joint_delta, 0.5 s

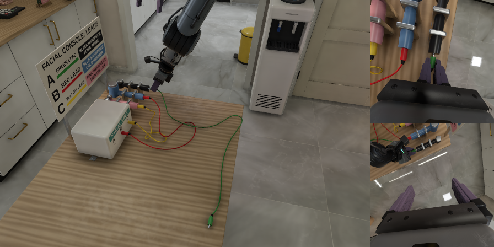R joints 30 -14 -24 77 18 -104 92, 565 12 386, 8 11 -99, 99 14 10, 94. L joints 24 16 -72 61 0 -53 -90, 468 131 61, 43 16 -89, 34 -94 0, 12. Torso joints 771. Base. Camera -256 948 816, 41 -61 -67, -83 -56 0

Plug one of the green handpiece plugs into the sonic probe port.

R503499501497500501500500 L513494513478485513497488 B500500500
